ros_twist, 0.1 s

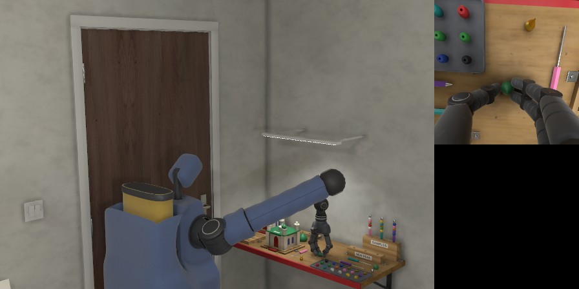R 768 -325 23, 0 -1 -100, 6 100 -1, 17, tips 0 -22 177, 15 18 179, -15 18 179. Base. Camera -1580 -1869 1049, 71 69 -16, 70 -72 -1

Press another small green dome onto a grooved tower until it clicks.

twist: {linear: {x: 0.000, y: 0.000, z: 0.000}, angular: {x: 0.00, y: 0.00, z: 0.00}}
gripper: {position: 0.000}
thumb: {thumb_x: 0.000, thumb_y: 0.090, thumb_z: -0.037}
index: {index_x: 0.000, index_y: -0.072, index_z: -0.019}
middle: {middle_x: 0.000, middle_y: -0.065, middle_z: -0.018}
cmd_vel: {linear: {x: 0.000, y: 0.000}, angular: {z: 0.00}}
